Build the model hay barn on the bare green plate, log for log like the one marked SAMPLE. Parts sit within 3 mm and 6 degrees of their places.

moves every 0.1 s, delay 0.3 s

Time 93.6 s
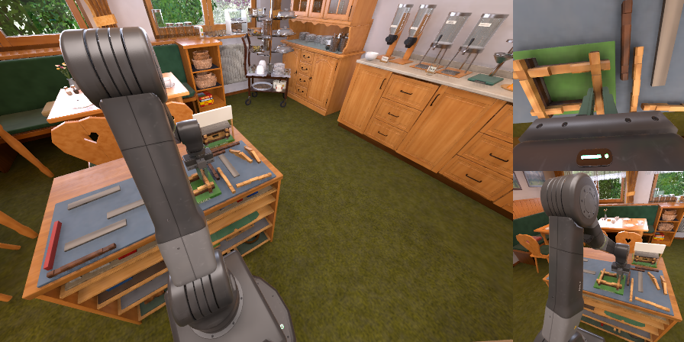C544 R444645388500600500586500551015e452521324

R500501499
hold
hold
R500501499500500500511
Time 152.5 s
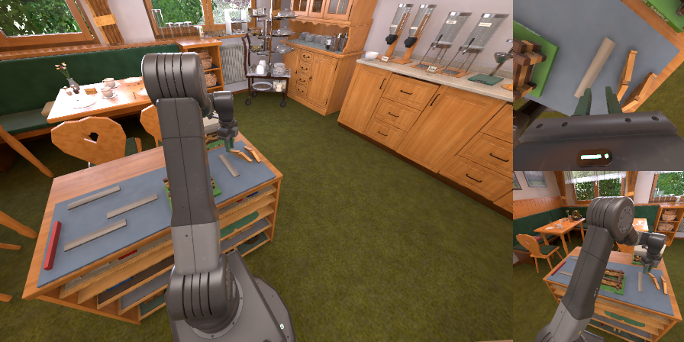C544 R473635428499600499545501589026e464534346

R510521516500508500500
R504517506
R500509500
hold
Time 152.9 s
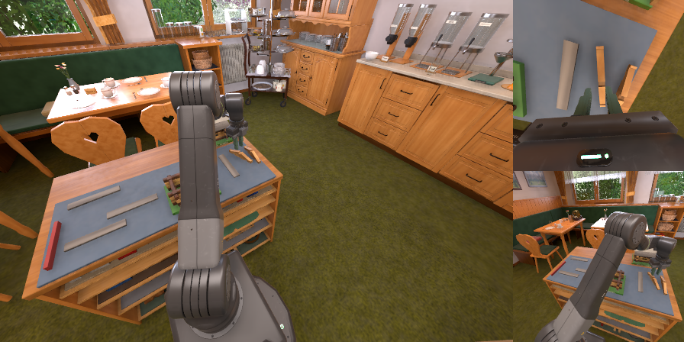C544 R480644440500600499562501579026e467544357

hold
hold
hold
R500506498
R500513498
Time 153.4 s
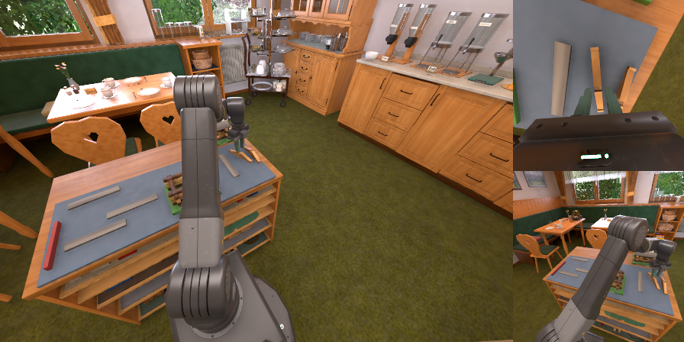C544 R480647440500600500562500579026e467545358

R499518498
R499517499501500500500
R500514498
R500509498
hold
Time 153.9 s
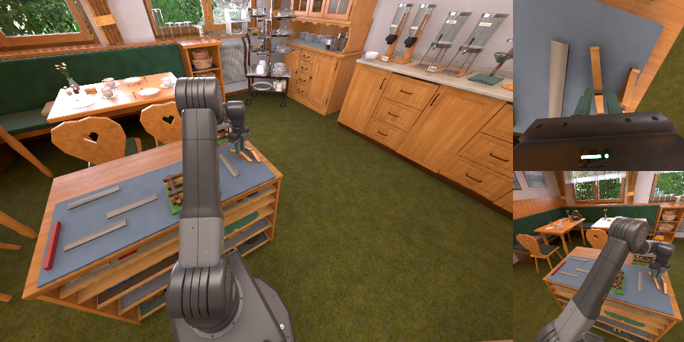C544 R480653440500600500562500579026e467548360

hold
R500499500500501500483
hold
R500499499
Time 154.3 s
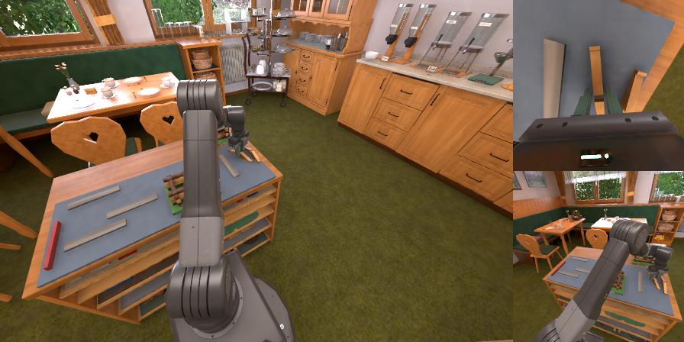C544 R480656439500600500562500579026e467549361

hold
hold
hold
R498488498
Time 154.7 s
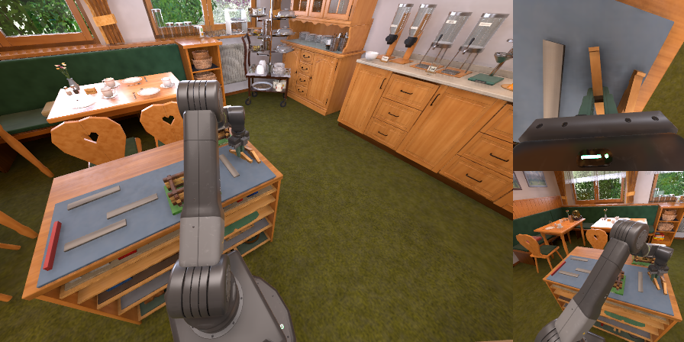C544 R480656440500600500562500578015e467549361

R496475495
R488466486501501500500
R479464476500503500500
R471468468500505500500
R467476464500506500500
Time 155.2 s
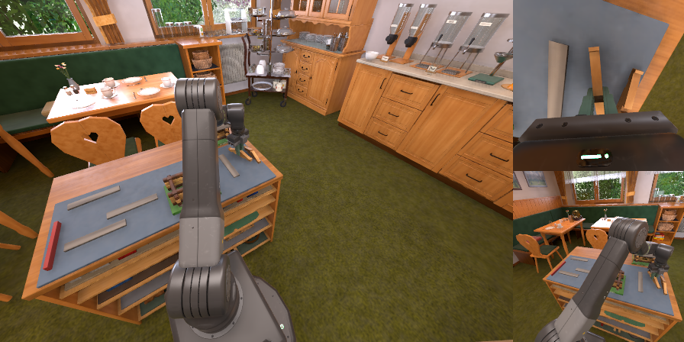C544 R479650438500600500563500578015e466544356

R465482462500506500500
R465485461499506500500
R464486460499506500500
R464487460500505501500
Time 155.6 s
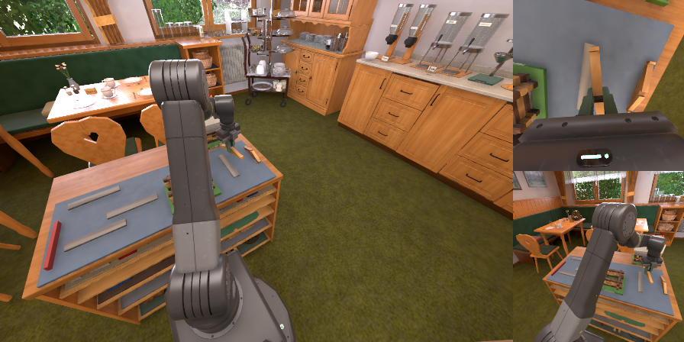C544 R466638425500600501568499573015e461531342

R464487460500505501500
R464487460499506500500
R464486461499506500500
R464487461500506500500
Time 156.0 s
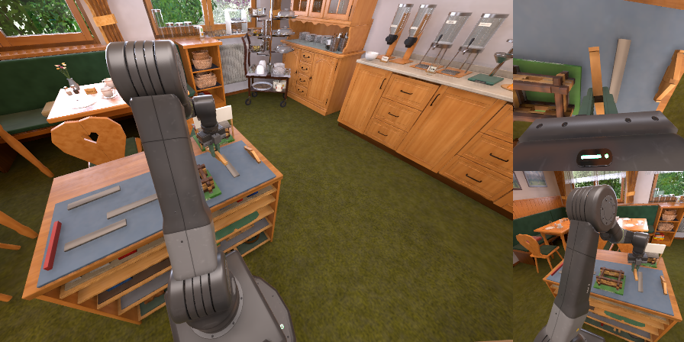C544 R451632409500600501574499567015e456523328

R464487460500506501500
R464488460500506501500
R464492460499506500500
R465499461499505500500
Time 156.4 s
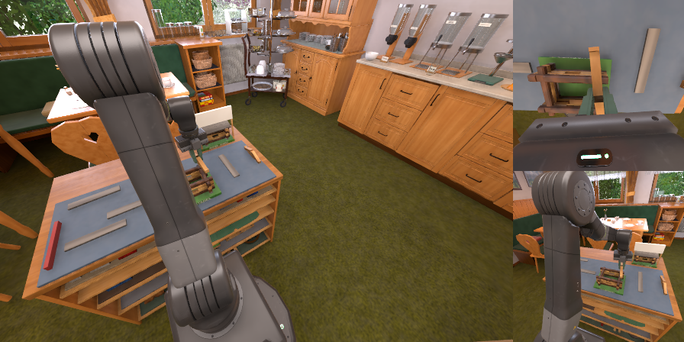C544 R435627392501600501580499560015e453517314

R471511468500504501500
R479521477
R489523487499501500500
R496518495
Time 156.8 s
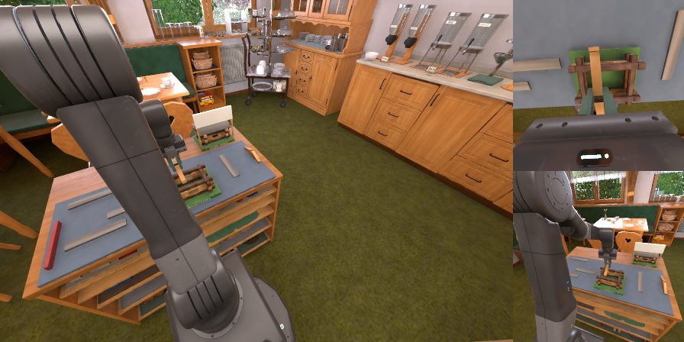C544 R420625376501600501584499553015e451515305

R500509499
R501502500
hold
hold
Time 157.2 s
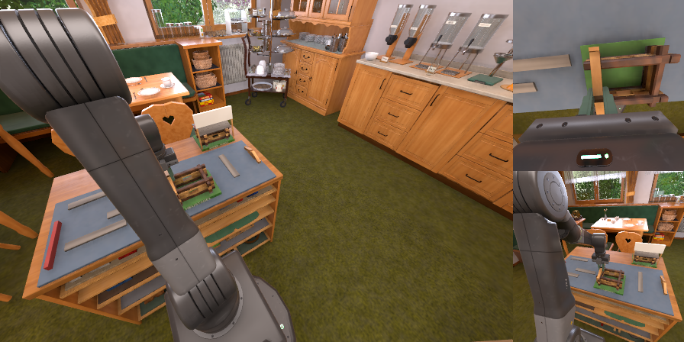C544 R416634371500600500585500552015e447516307

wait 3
R500501499
R500503500501500501500
R500505500
R501505499
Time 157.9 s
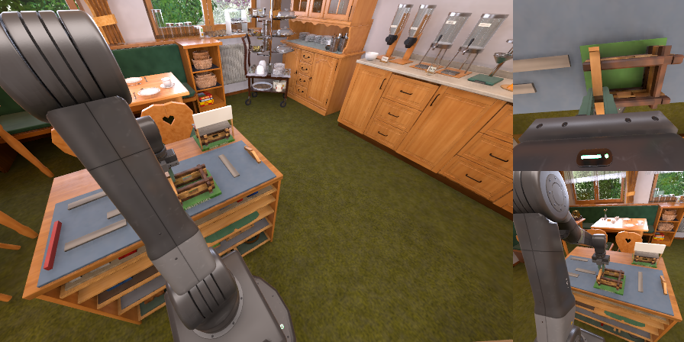C544 R416634371500600500585500552015e447516307

R500505499
R500503499
R500502500
hold
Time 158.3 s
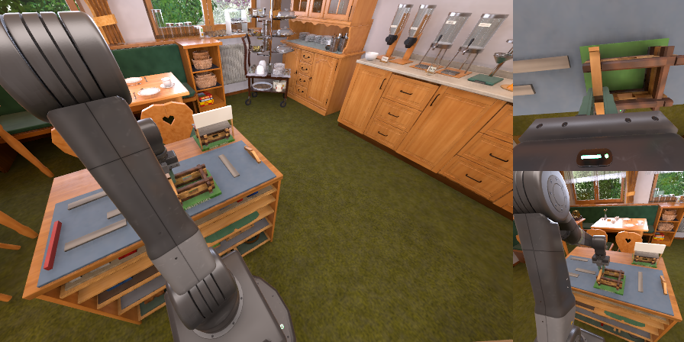C544 R416636371499600501585500552015e446516308

hold
R501501500500500500510
hold
hold
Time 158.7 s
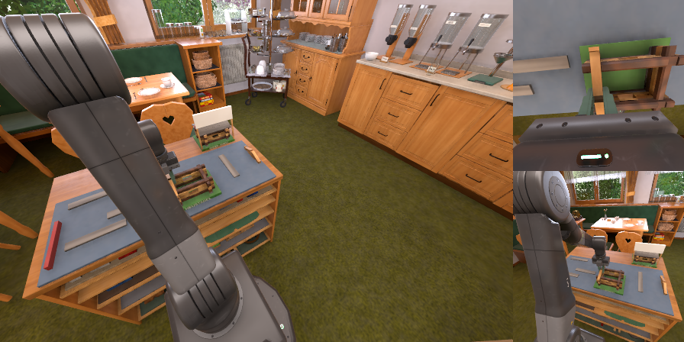C544 R416637371500600500585500552015e446517309

hold
hold
R500499499
hold
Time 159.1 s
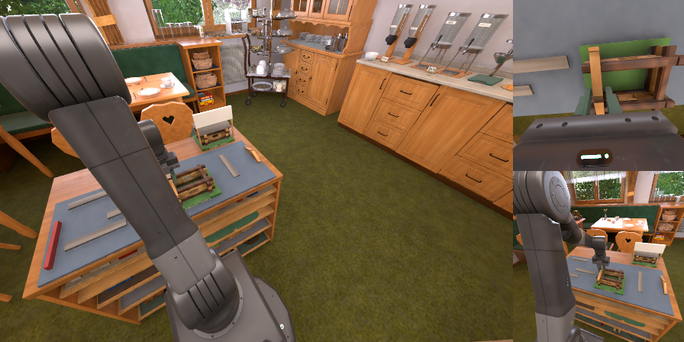C544 R416637371500600500585500552025e446517309

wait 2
R501487499
R502475501
R511467509
R521467518
R532478527
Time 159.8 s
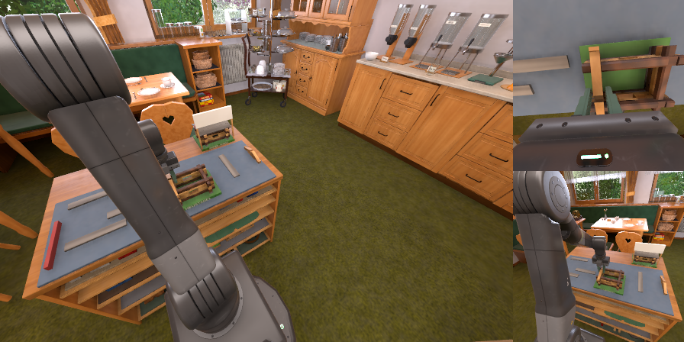C544 R416634371500600500585500552025e448515306

R538492533
R541503537
R541507537
R541508536
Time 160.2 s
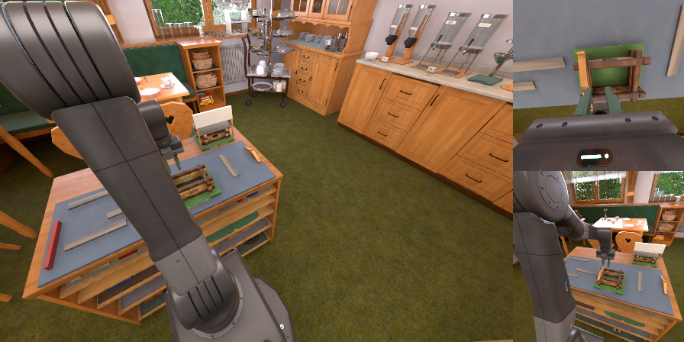C544 R426623381500600500585500552025e453515308

R540508535
R540508535
R540508536
R541508536
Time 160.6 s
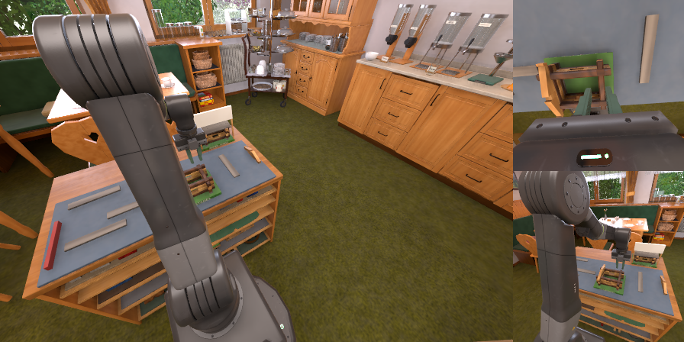C544 R444625396499600500585501552025e456519320

R541508535
R540507535
R540507535
R540507535
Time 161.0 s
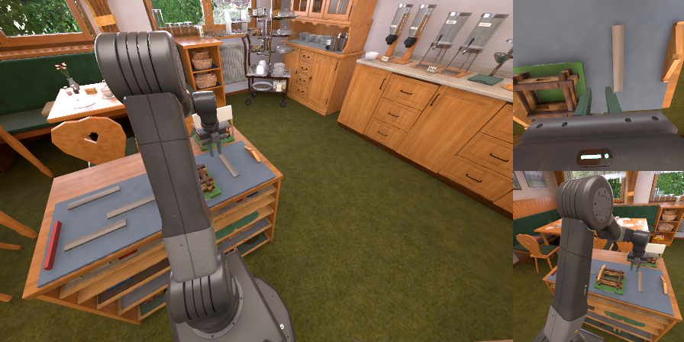C544 R461629412500600500585501552025e461525333

R540508535
R539510535
R538513534
R532519529
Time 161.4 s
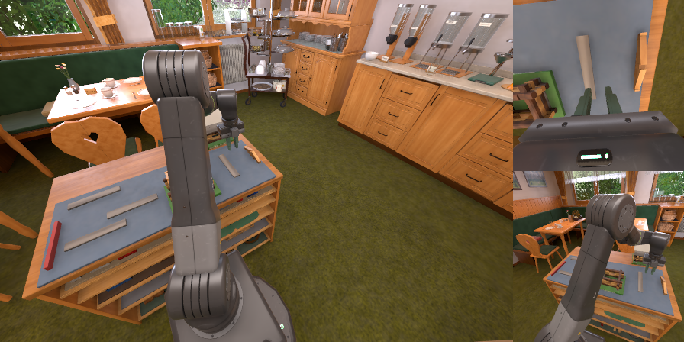C544 R478633427500600500585501552025e468534347

R525524521
R514522512
R505517504
R500508500
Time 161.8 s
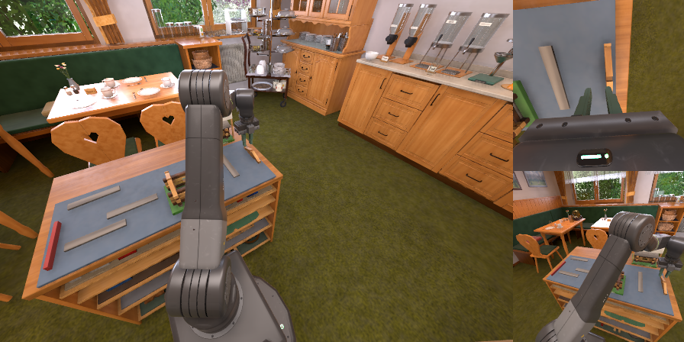C544 R493640441500600500585501552025e475546359

R500502499
hold
hold
R500506498
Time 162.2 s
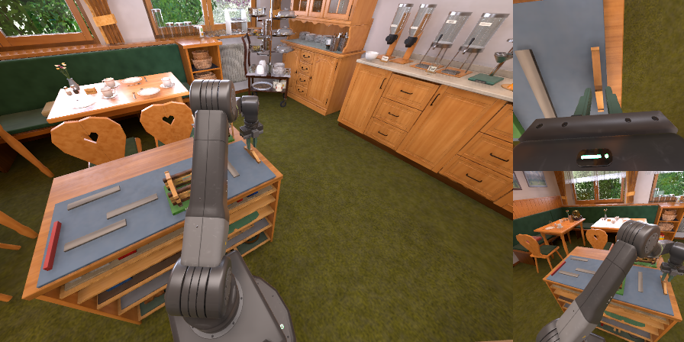C544 R496647443500600500585500552025e475549361

R500514498500501500500
R499518499
R499518499
R500514498
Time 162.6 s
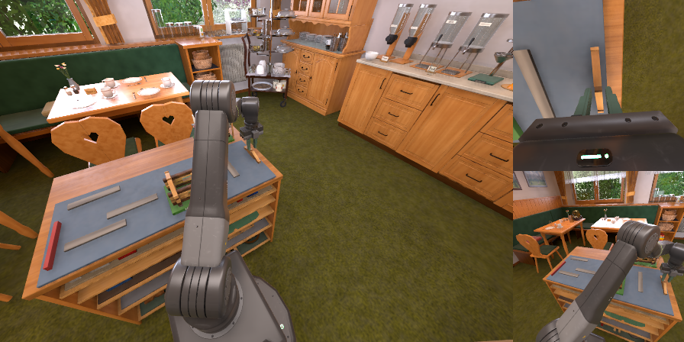C544 R496650443500600500586500552025e476550362

R500509498
R500503499
hold
R500499499500500500484
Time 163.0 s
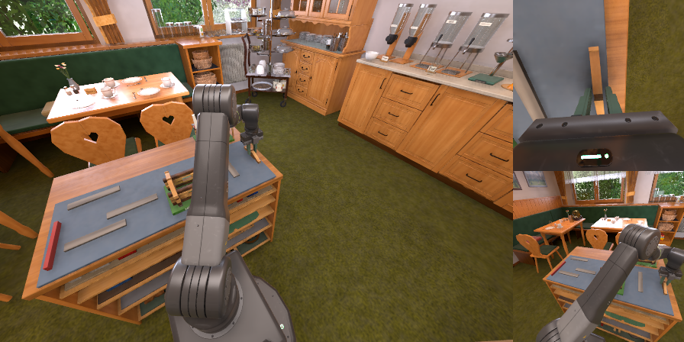C544 R496656443500600500586500551025e476552364

hold
hold
hold
hold
hold
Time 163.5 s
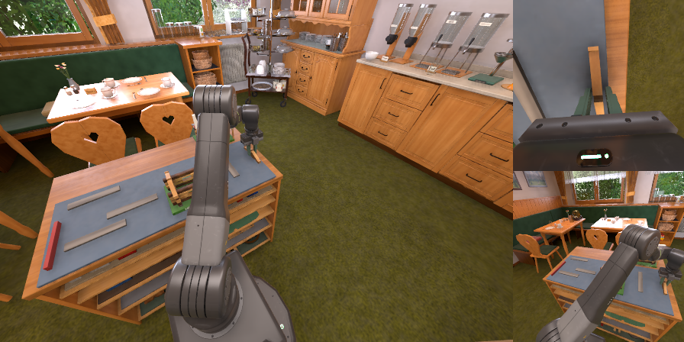C544 R496656443500600500586500551015e476553364

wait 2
R498487497
R494475494
R485467484
R475467473
R468471465
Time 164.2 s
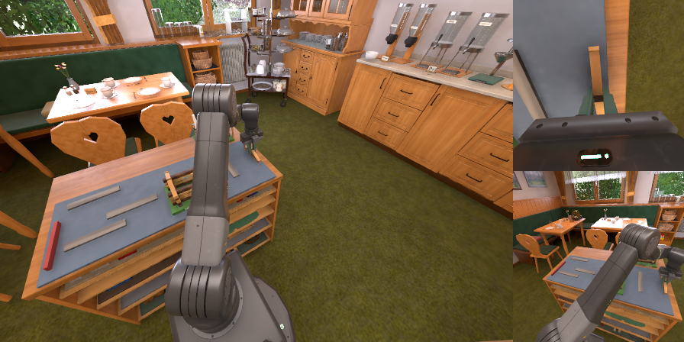C544 R495651442500600500586500551015e475550362

R465478461
R464482461
R463483460
R463483460
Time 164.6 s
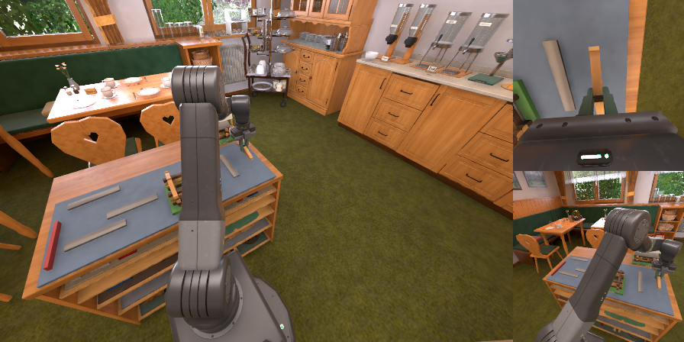C544 R483640429500600500586500551015e469536349

R463483460
R463484460500499500500
R463484460
R463486460
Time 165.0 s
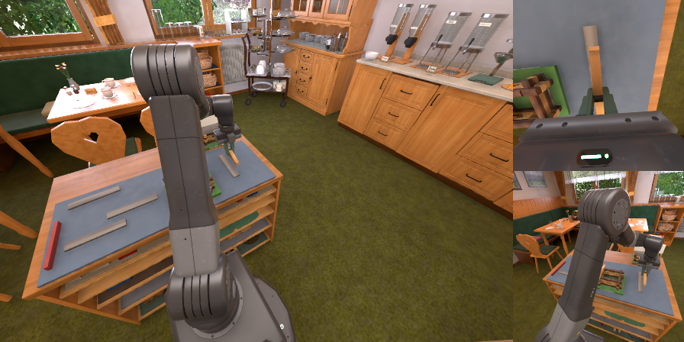C544 R467633412500600500586500551015e462525334

R464489460
R468500464
R473511471
R484516483
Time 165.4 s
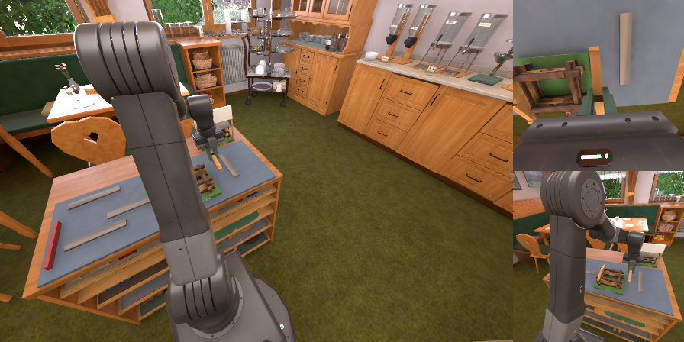C544 R451627396500600501585499552015e458518318

R494515494
R499510499
hold
hold
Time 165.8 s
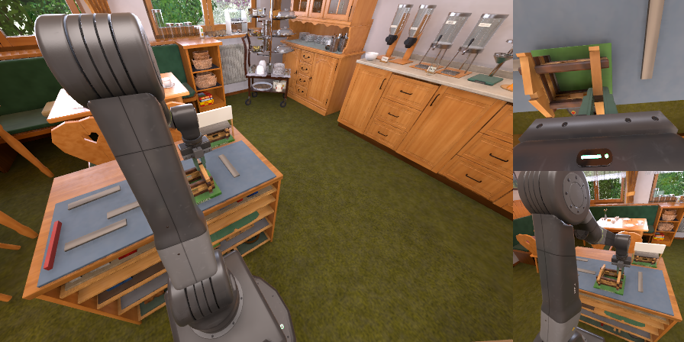C544 R444633388500600500585500552015e456517316

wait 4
R501501499
R501502500
R501504500
R500505499
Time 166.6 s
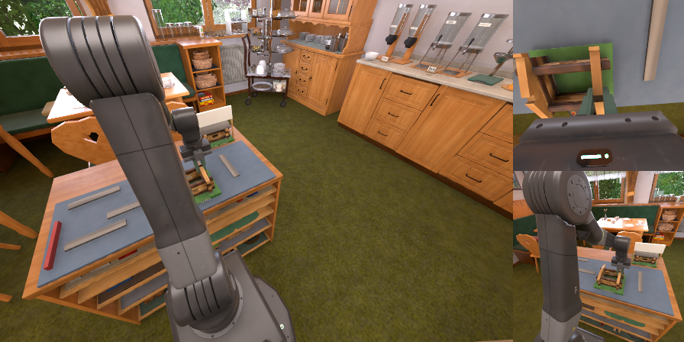C544 R444634388500600500585500552015e455517316

R500505499
R500503499
hold
R501501499
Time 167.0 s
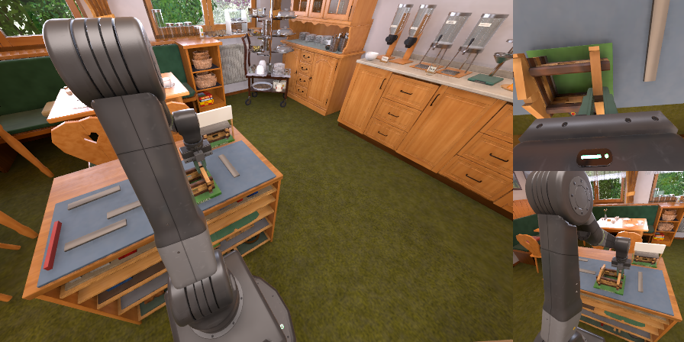C544 R444636388500600500585500552015e455518318

hold
hold
R500501499500500500510
hold
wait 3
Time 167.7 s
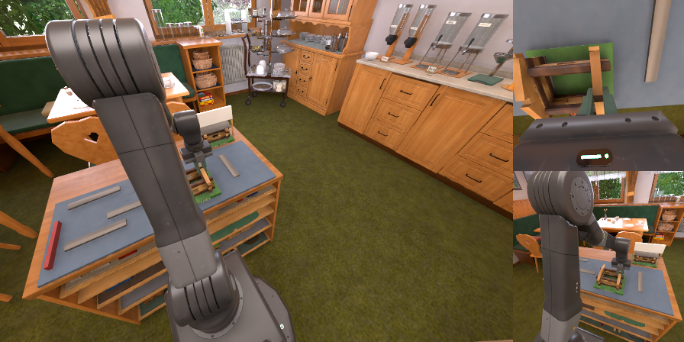C544 R444637388500600500585500552015e455518318

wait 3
R500487499
R499474498500500500517
R489466491500497500500
R477467483500494500500
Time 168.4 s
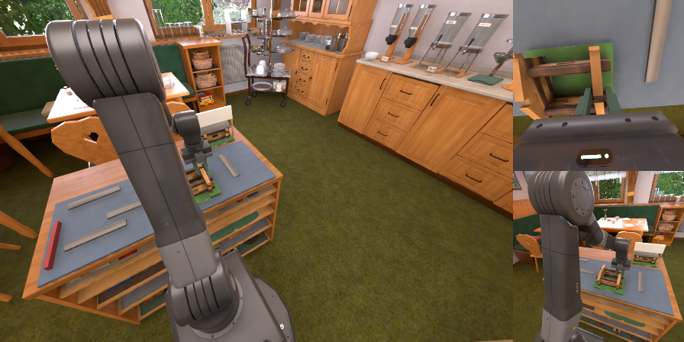C544 R444637388500600500585500552025e455518317

R467478477500488500500
R463492475500484500500
R462501474500482500500
R463505475500481500500
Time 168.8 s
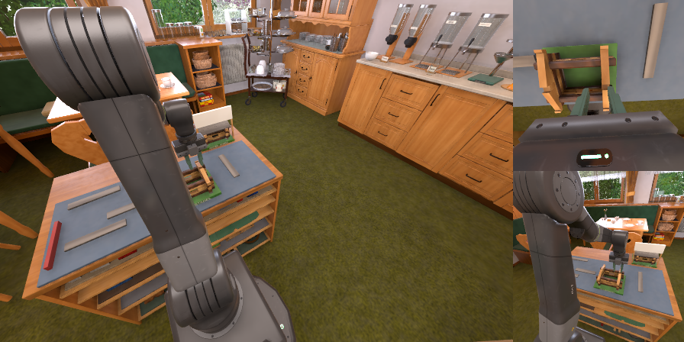C544 R437623384500600500582500557042e456514307

R464506475499480500500
R464506475499480501500
R464506475500481501500
R464506475500481500500
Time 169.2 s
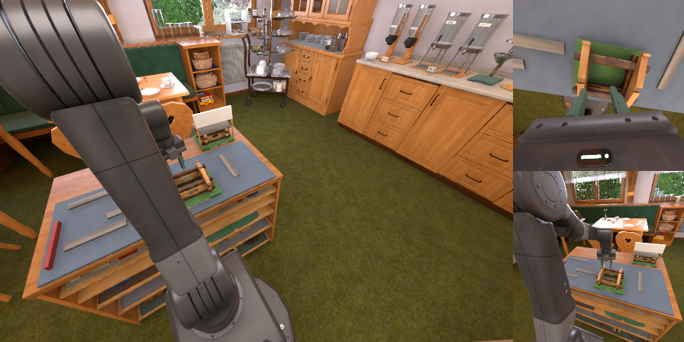C544 R421624373501600500563499578042e452514303

R464506475500481500500
R464506475500481501500
R465506475500481501500
R465506475499481501500
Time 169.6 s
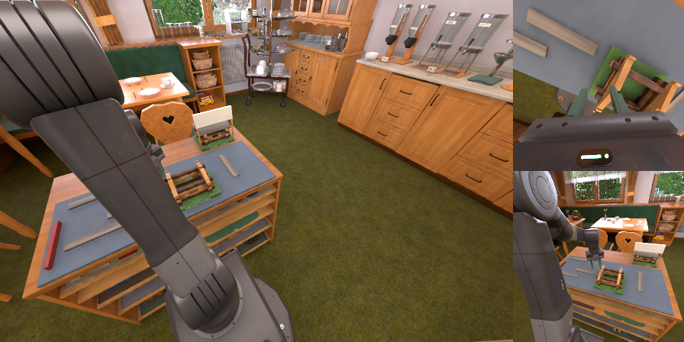C544 R405627363501600500538500592042e447514300

R464506476499481500500
R464506476500481500500
R464505475500481501500
R465505475500481501500
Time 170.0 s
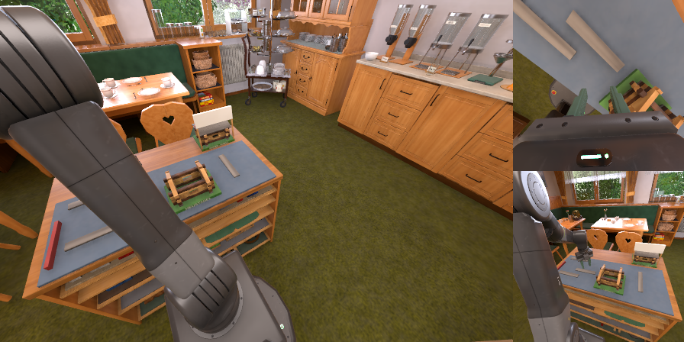C544 R390630352500600500510500599042e440516298

R465507476500481501500
R465509476500481500500
R465511476500481500500
R467516477499482501500
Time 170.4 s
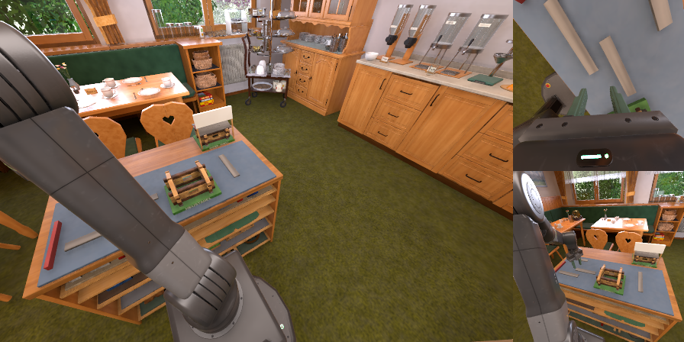C544 R374632342500600500482500598042e431518296

R471523480499485501500
R477528484500489501500
R487526491500494500500
R496519496
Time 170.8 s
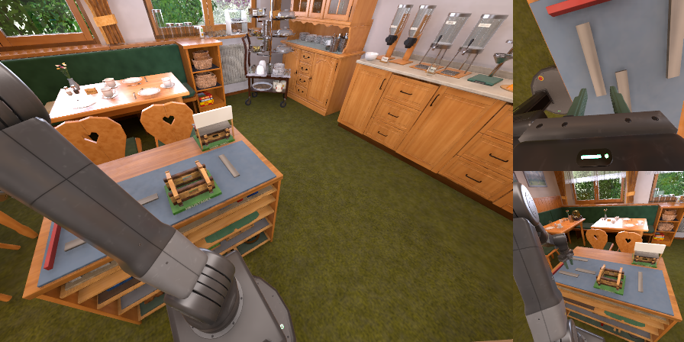C544 R359639332500600500456500590042e420524294

R501509500500500501500
R502502500
hold
hold
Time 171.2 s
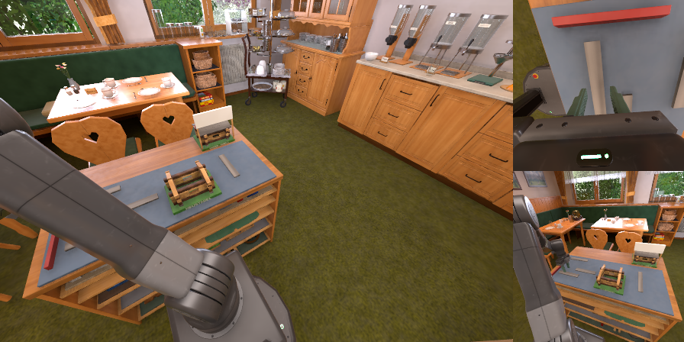C544 R354649328500600500449500586042e414528295

hold
hold
R502499500
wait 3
R504506500
R507512500500499500500
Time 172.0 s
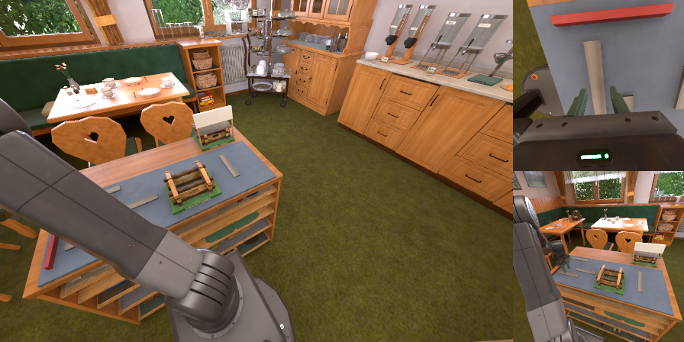C544 R354649328500600500449500586042e414527295

R506517500
R503518500500499500500
R501515500
R501510500
hold
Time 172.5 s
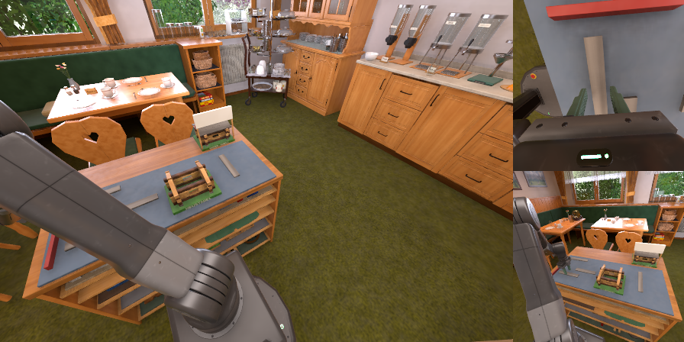C544 R356655328500600500448500586042e411530296

hold
hold
R501499500500500500482
hold
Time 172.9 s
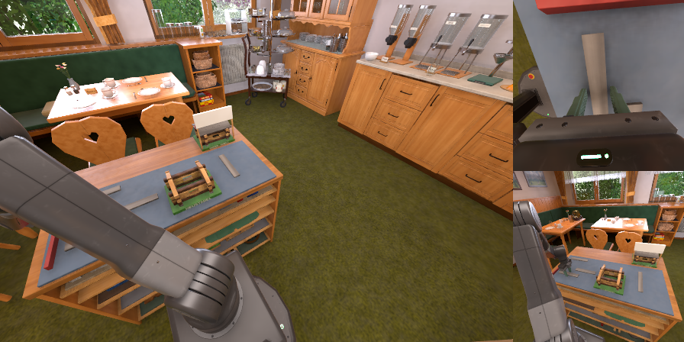C544 R356658329500600500448500585042e409531296

hold
hold
hold
hold
hold
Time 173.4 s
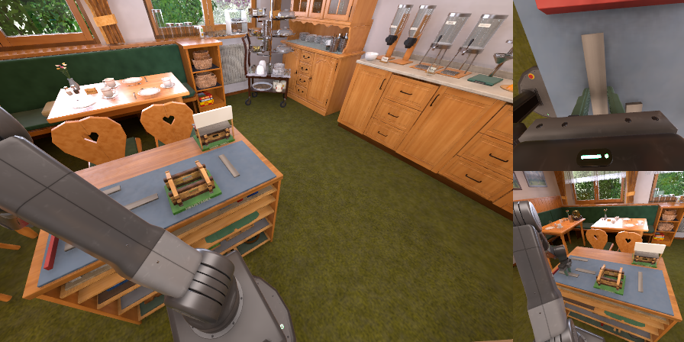C544 R356658329501600500448500585031e409531296

R501499500500500500490
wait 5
R502489501
R505477504
R513468513499500500500
R521465522497500499500
R527468530496500498500
R530473533496500497500
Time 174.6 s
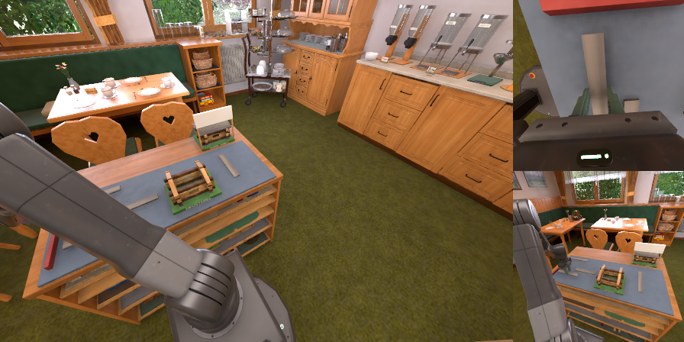C544 R357652330500600500448500585031e415527296

R531476535496500497500
R533478536496500497500
R533479536496500497500
R533480536496500497500
